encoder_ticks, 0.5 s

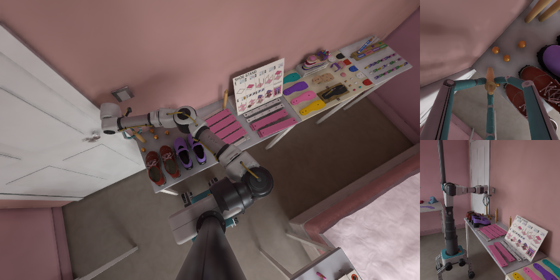R joints 85 -13 -93 58 82 -84 -124, 625 216 179, 7 0 -100, -96 -26 -7, 20, tips 0 -15 198, 15 9 199, -14 9 199. Torso joints 408. Base. Camera 39 -26 1147, 32 -16 -93, -44 -90 0
3016,1903,985,2705,2983,1093,641,20,0,-15,198,15,9,199,-14,9,199,408,0,0,2048

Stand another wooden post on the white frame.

3048,1975,1014,2825,2996,1056,651,20,0,8,189,-17,-11,183,18,-11,183,408,0,0,2048
